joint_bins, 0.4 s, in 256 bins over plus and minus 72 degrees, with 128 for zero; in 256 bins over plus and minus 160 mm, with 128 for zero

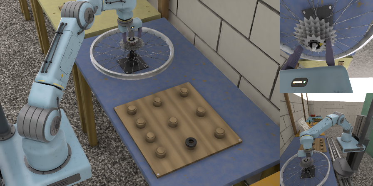R joints -47 55 -16 60 -8 78 -84, 571 426 958, 0 1 -100, -100 -7 0, 68. Torso joints 536. Base. Camera -16 -909 1949, 33 66 -67, 89 -45 -1

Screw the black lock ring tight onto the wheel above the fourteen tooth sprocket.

131 116 126 145 130 122 122 241 127 128 128 128
